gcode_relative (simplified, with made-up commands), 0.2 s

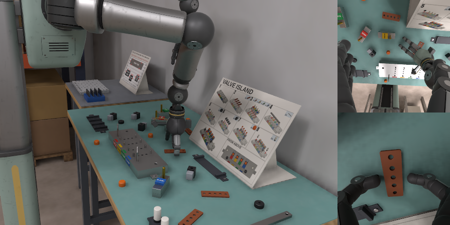R 452 -167 1, 0 0 -100, 34 94 0, 39, tips 0 -29 129, 23 102 129, 0 27 130, -23 103 129. L 559 -20 319, 0 0 -100, 0 -100 0, 126, tips 0 76 145, 23 -74 147, 0 -74 147, -23 -74 147. Base. Camera -54 -1141 534, 41 85 -32, 90 -42 4

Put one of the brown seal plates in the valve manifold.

T1 G91 G1 X-0.2 Y1.0 Z-0.3 A0.0 B0.0 C0.0 S39.0
